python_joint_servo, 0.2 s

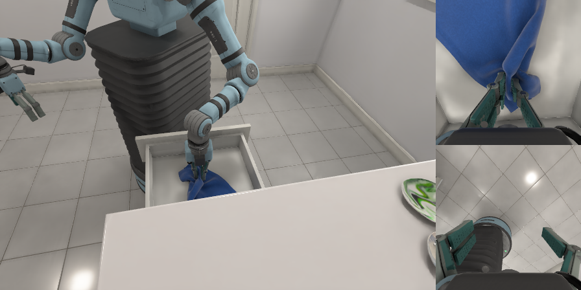R joints 34 0 81 0 -115 0, 454 -212 737, 0 0 -100, 0 -100 0, 120. L joints -12 40 99 39 -85 47, 261 396 621, 1 1 -100, 66 -75 0, 12. Torso joints 250. Camera 631 682 1270, -59 -35 -73, -54 84 4
right.servo_j([0.591, 0.000, 1.419, -0.001, -2.010, 0.000])
right.gripper.move(0.120)
left.servo_j([-0.202, 0.700, 1.723, 0.680, -1.478, 0.816])
left.gripper.move(0.012)
torso.move(0.250)

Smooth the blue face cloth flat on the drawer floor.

right.servo_j([0.591, -0.001, 1.418, -0.001, -2.010, 0.000])
left.servo_j([-0.201, 0.698, 1.718, 0.678, -1.474, 0.813])
left.gripper.move(0.031)
